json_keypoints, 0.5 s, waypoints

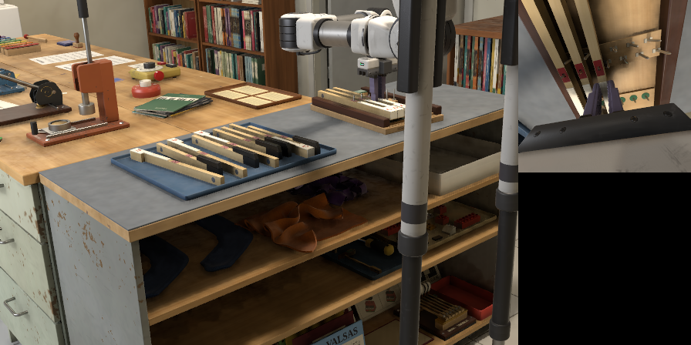R 677 -328 63, 0 0 -100, -11 -99 0, 12. Camera -723 1136 573, 76 -56 -34, -61 -79 -5
{"arm": {"points": [677.2, -327.4, 183.5, 678.6, -311.5, 63.4, 675.1, -343.6, 63.5]}}

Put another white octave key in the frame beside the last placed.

{"arm": {"points": [677.1, -327.3, 185.2, 679.3, -304.0, 65.1, 674.3, -351.0, 65.2]}}
